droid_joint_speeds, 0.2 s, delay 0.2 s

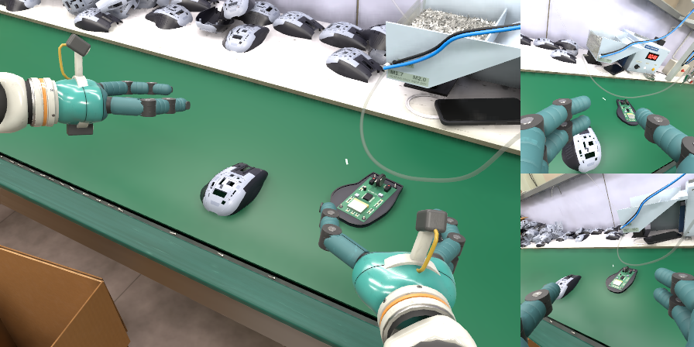R joints 41 59 -1 141 38 -53 133, 536 -165 180, 83 50 -25, 46 -86 -20, 99, tips 0 -59 146, 12 57 147, -12 57 147. L joints 64 87 -29 129 -140 33 -17, 594 175 200, 80 -51 -31, -42 -85 32, 47, tips 0 38 146, 12 -25 147, -12 -25 147. Torso joints 334. Camera 118 -303 618, 63 44 -65, 53 -85 -6

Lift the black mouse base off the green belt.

[0.51, -0.42, -0.60, -0.39, -0.69, -0.51, 0.10, 0.21, 0.000, 0.000, 0.000, 0.000, 0.000, 0.000, 0.000, 0.000, 0.000, 0.70, -0.59, -0.40, -0.43, 0.35, 0.97, -0.20, 0.81, 0.000, -0.005, -0.010, 0.000, 0.016, -0.010, 0.000, 0.016, -0.010, -0.004]
